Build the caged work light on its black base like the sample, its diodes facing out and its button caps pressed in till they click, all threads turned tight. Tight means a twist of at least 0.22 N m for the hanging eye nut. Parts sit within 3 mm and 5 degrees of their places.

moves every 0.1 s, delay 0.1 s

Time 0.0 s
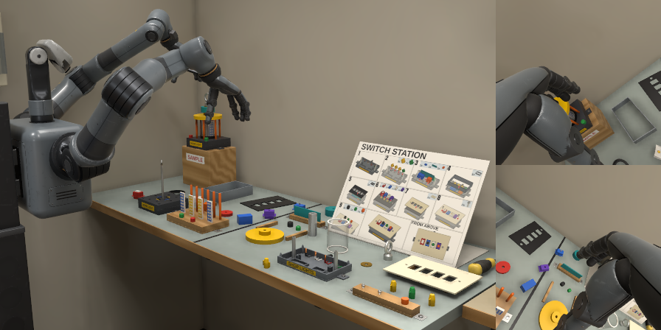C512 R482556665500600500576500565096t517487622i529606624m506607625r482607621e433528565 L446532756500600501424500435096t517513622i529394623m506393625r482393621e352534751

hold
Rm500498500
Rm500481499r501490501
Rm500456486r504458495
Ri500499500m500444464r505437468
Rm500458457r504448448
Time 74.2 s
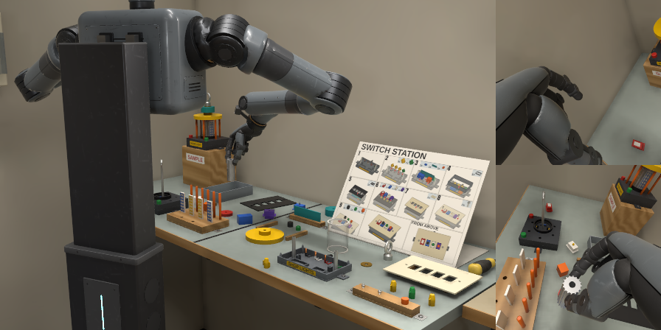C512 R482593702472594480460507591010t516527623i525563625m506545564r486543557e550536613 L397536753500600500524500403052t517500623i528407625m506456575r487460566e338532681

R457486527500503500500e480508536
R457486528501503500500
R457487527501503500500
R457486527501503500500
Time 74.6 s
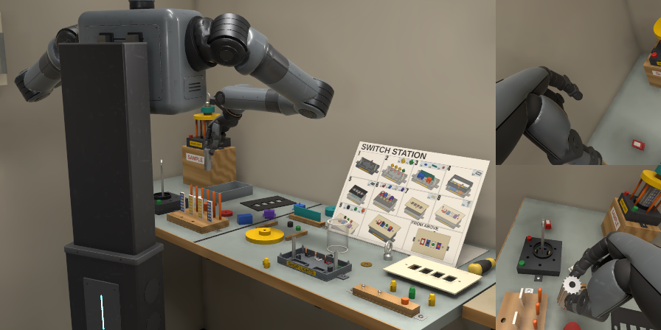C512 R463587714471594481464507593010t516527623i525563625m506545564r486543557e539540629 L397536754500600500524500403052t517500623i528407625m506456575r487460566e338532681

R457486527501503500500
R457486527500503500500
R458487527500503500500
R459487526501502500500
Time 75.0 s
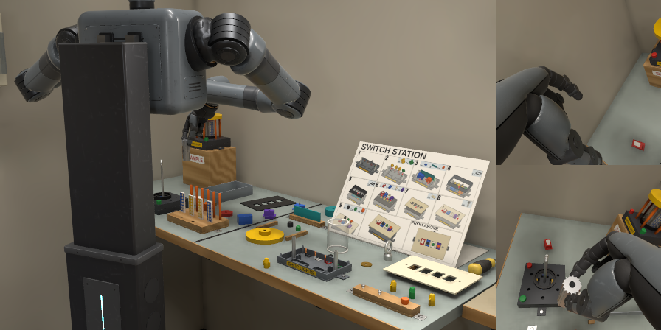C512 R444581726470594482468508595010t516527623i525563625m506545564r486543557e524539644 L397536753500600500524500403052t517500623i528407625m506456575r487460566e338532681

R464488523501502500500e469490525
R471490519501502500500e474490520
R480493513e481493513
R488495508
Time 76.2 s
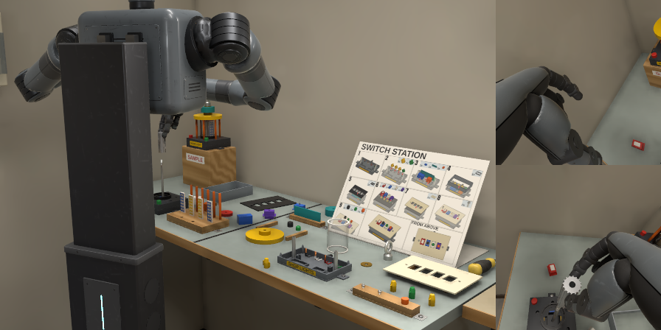C512 R426580735469594484472507596010t516527623i525563625m506545564r486543557e510537653 L396536754500600500524500403052t517500623i528407625m506456575r487460566e338532681

R500510498
R500507499
R500505500
R500504500
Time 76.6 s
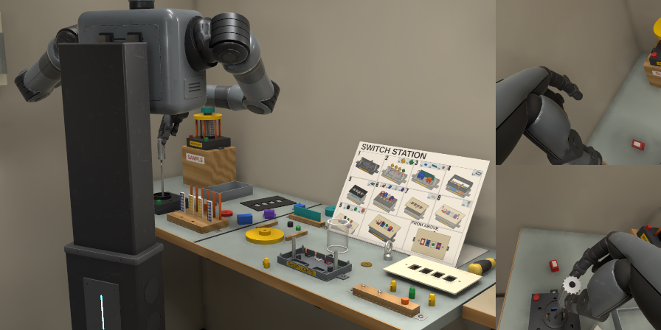C512 R426584735469594484472507596010t516527623i525563625m506545564r486543557e509539652 L397536754500600500524500403052t517500623i528407625m506456575r487460566e338532681

R500502499
hold
R500500500
hold
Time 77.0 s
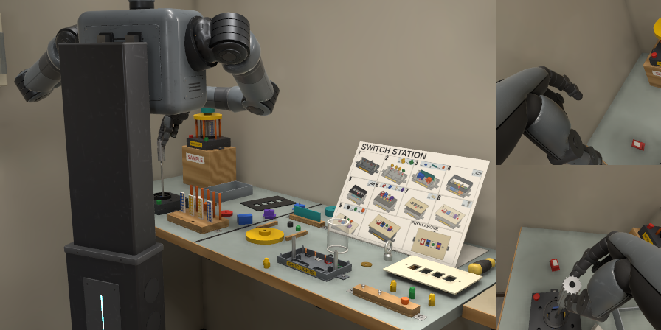C512 R425586734469594484472507596010t516527623i525563625m506545564r486543557e509539652 L396536753500600500524500403052t517500623i528407625m506456575r487460566e338532681

R500500500
R500505500
R500511499
R500512499
R501510500
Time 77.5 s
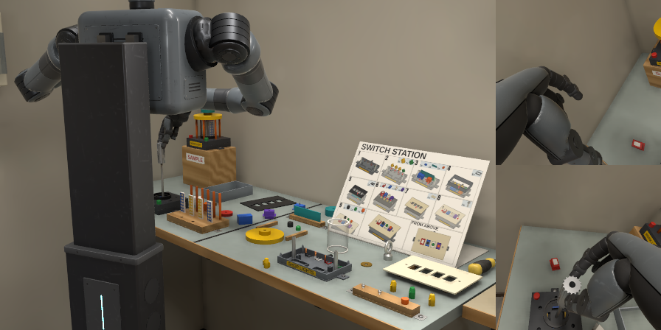C512 R425589734469594484472507596010t516527623i525563625m506545564r486543557e508541651 L396536754500600500524500403052t517500623i528407625m506456575r487460566e338532681

hold
R500501500t504513497
hold
hold
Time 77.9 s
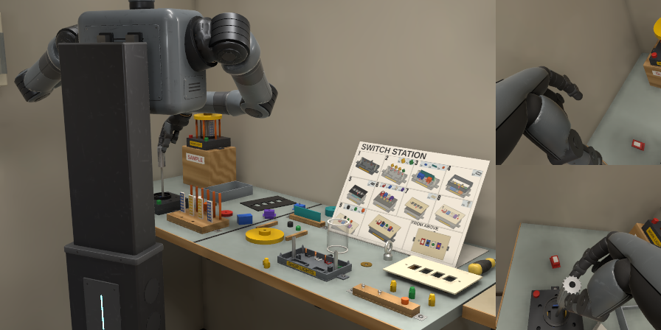C512 R425591735469594484472507596010t516527623i525563625m506545564r486543557e508541651 L396536754500600500524500403052t517500623i528407625m506456575r487460566e338532681

R500509499
R500519499
R500528500
R500534500
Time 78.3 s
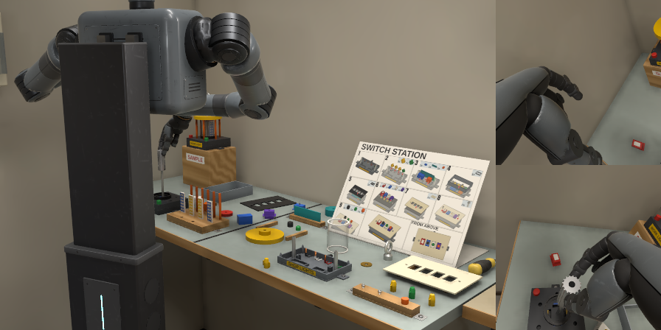C512 R425596734469594484472507596010t517527623i525563625m506545564r486543557e506543650 L396536753500600500524500403052t517500623i528407625m506456575r487460566e338532681

R501537500
R500536499
R500531499e489504498
R500525499
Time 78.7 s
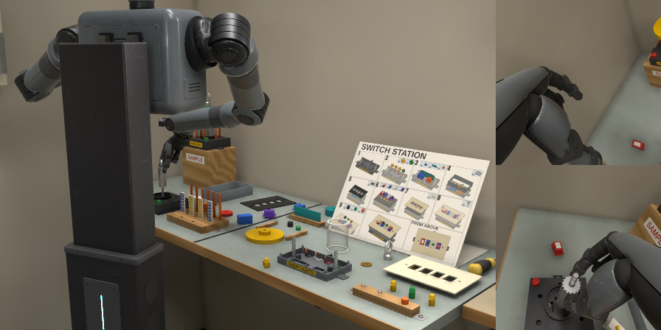C512 R426612734469594483472508596009t517528623i525562625m506545564r486543557e500547648 L397536754500600500524500403052t517500623i528407625m506456575r487460566e338531681

R500517500
R500511500t502510497i499490496m500500499
Rt502509498i499491497
R500501499t502505499i499495499
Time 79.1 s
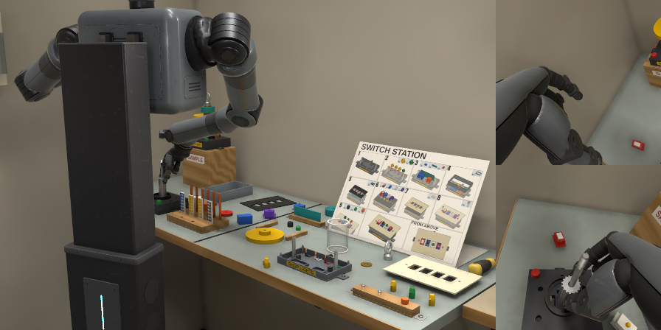C512 R426619735469594484472507596010t517528623i525562625m506545563r486543557e497547648 L396536754500600500524500403052t517500623i528407625m506456575r487460566e338531681

Rm500500501
Rm500500502r500500501
Rt501504499i499496498
Rt500501500i500498500m500500499
Rt500499500i500501500r500500499
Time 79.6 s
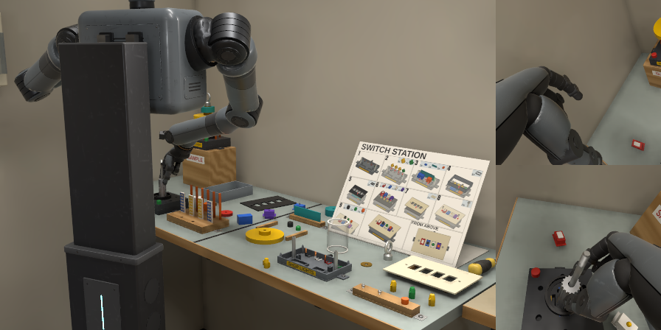C512 R426619734469594484472507596011t517527623i525563625m506545565r486543558e497547648 L397536754500600500524500403052t517500623i528407625m506456575r487460566e338531681

Rt500499500i500501500r500500499
Rt500498500i500502500
R500500500t500498500i500503500
Rt501495500i501507500m500500502r500499502
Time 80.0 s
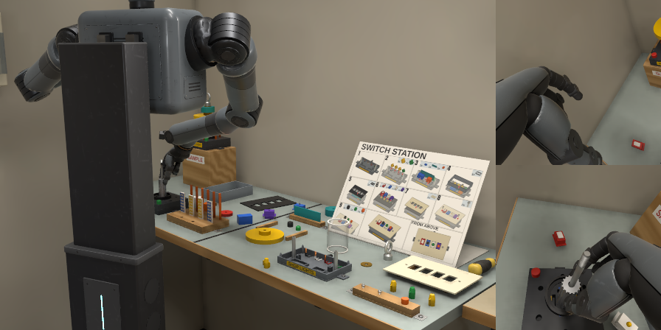C512 R426619734469594484472507596013t517525624i525565625m506545563r486543557e497547648 L397536753500600500524500403052t517500623i528407625m506456575r487460566e338531681

Rt500490500i501511500m500499506r500499505
Rt500485500i501515500m500498507r500499505
Rt500482500i502516500m500499507r500499506
Rt500482500i502517500m500500506r500499505
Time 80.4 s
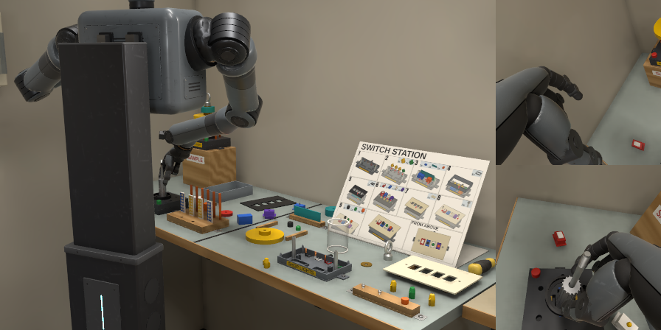C512 R426619735469594484472507596031t517513624i526579625m506543569r487541561e497547648 L396536754500600500524500403052t517500623i528407625m506456575r487460566e338531681

Rt500486500i501513500r500499504
Rt500493500
Rm500500501r500500501
R500501500
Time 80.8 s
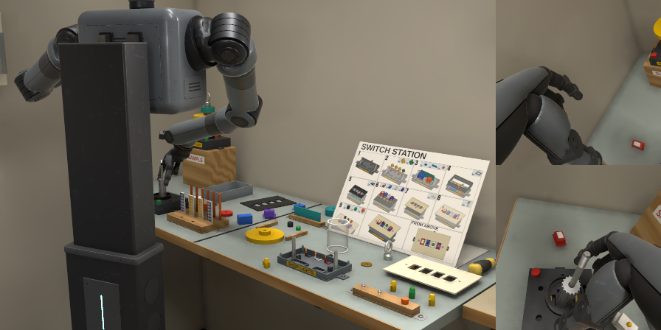C512 R426619735469594484472507596055t517497624i528594626m506543574r487540566e497547648 L396536753500600500524500403052t517500623i528407625m506456575r487460566e338531681

R500506500500503502500
R499512501499507505500
R499518502499511506500e491508494
R499520502500512506500e491507495
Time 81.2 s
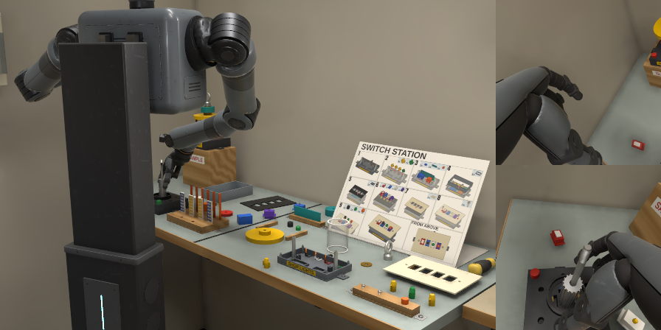C512 R425624735462592486481507598055t517498624i528594626m506543574r487540566e495550646 L397536753500600500524500403052t517500623i528407625m506456575r487460566e338532681

R499518501500509505500e491504497
R499516500500506504500e492501500
R499513500e492499501
R501509500e493498502
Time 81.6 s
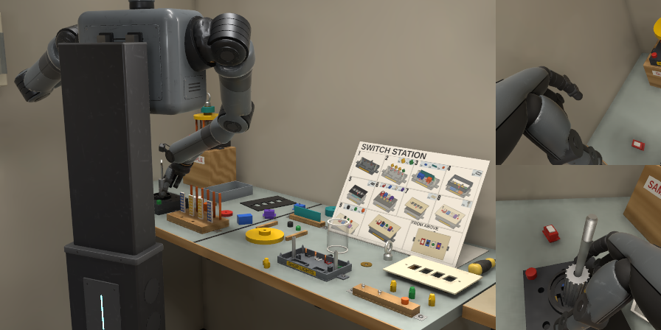C512 R424631736456589490490506599055t517498624i528594626m506543574r487540566e491551646 L396536753500600500524500403052t517500623i528407625m506456575r487460566e338532681

R500505500e496498501
Re499500501
hold
Rt500502500
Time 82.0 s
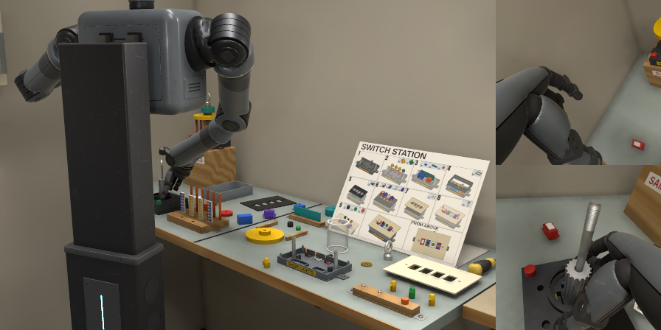C512 R424633736456589490490506599054t517499624i528594626m506543574r487540566e490550646 L396536753500600500524500403052t517500623i528407625m506456575r487460566e338532681

Rt500504500i500497500
hold
Rt500504500
Rt500504500i500497500
Ri500496500
Rt500504500
Ri500496500
Rt500503500i500496500
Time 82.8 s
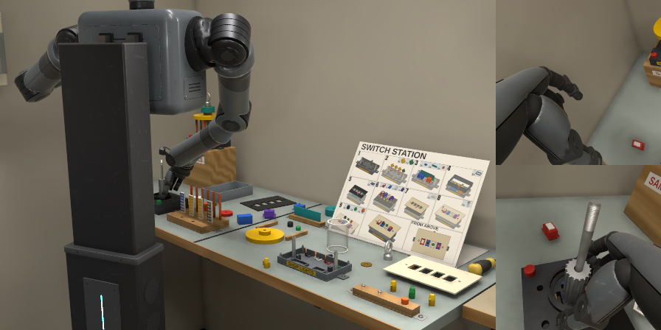C512 R424633736456589490490506599045t517506624i528591625m506543574r487540566e490550646 L396536753500600500524500403052t517500623i528407625m506456575r487460566e338532681

Rt500503500i500496500
Ri500495500
Rt500502500
Rt500498500i500499500
Rt500503500i500495500
Rt500508500i499490500m500500497r500500497
Rt501513500i499486500
